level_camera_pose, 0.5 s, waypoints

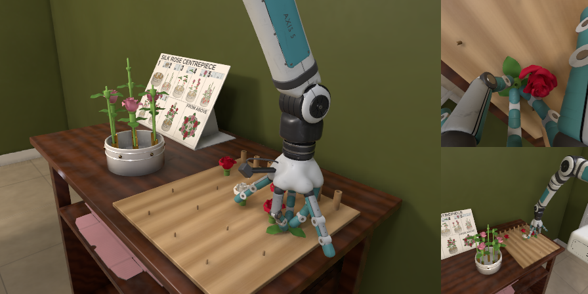R 154 388 568, 0 100 0, 75 0 66, 10, tips 0 -15 147, 113 -36 129, 9 12 147, -5 7 147, -113 -37 129. Base. Camera 418, 1 37 93, 100 -3 0
R538597392500600500575500566010t500500500i500500500m500500500r500500500l500500500 B500500500

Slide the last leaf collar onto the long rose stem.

R539597389500600500573500568000t500506498i490503509m498496498r500499499l509503507
